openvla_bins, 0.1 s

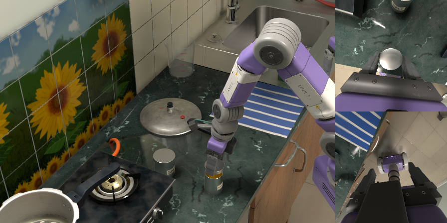R 569 -135 1835, 3 80 60, 97 -18 19, 94. L 144 161 1717, -12 75 65, 44 -55 71, 61. Camera 1264, -4 -80 -60

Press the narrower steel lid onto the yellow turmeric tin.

128 128 128 128 128 128 255 128 129 129 129 126 128 155
